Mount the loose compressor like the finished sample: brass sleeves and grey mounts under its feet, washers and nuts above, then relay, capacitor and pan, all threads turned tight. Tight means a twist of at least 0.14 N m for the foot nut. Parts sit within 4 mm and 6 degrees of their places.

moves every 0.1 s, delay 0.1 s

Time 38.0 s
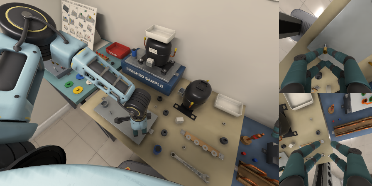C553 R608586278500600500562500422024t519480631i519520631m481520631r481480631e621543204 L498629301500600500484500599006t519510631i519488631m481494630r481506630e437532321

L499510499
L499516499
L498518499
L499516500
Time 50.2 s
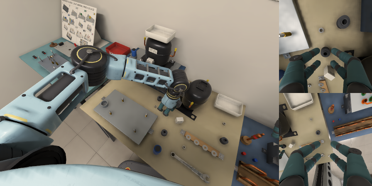C553 R608585278500600500562500422024t519480631i519520631m481520631r481480631e621543204 L536634326500600500575500566027t519521631i519479631m481479631r481521631e463555320

L498516500
hold
hold
L499501499
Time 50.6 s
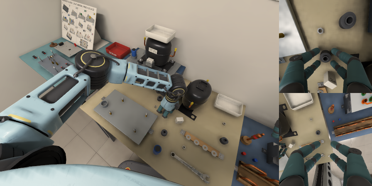C553 R608585278500600500562500422024t519480631i519520631m481520631r481480631e621543203 L535639326500600500575500566027t519521631i519479631m481479631r481521631e463558319

hold
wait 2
Lt500494500i500506500m500505500r500495500
hold
Lt500494500i500506500m500505500r500495500
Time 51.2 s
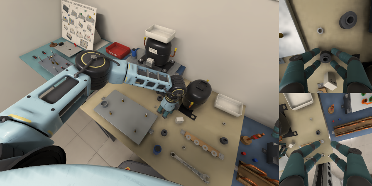C553 R608585278500600500562500422024t519480631i519520631m481520631r481480631e621543204 L535640326500600500575500566024t519520631i519480631m481480631r481520631e463559319

Lt500494500i500506500m500505500r500495500
Lt500494500i500506500m500505500r500495500
Lt500494500i500506500m500505500r500495500
Lt500494500i500506500m500505500r500495500
